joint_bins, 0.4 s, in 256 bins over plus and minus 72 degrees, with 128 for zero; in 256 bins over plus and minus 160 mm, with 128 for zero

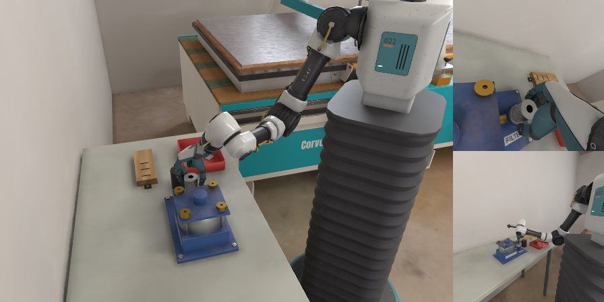R joints 11 20 94 -17 -99 80, 417 -449 99, 2 1 -100, 6 -100 -1, 52, tips 15 13 125, 24 80 126, 6 80 125, -10 41 62, -22 40 56. Torso joints 457. Base. Camera 1114 103 754, -72 -44 -53, -52 86 -1

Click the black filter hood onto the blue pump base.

130 129 133 129 122 125 140 128 128 128 128 128 128 128 128 128 128 128 129 129 128 130 128 128 128 128
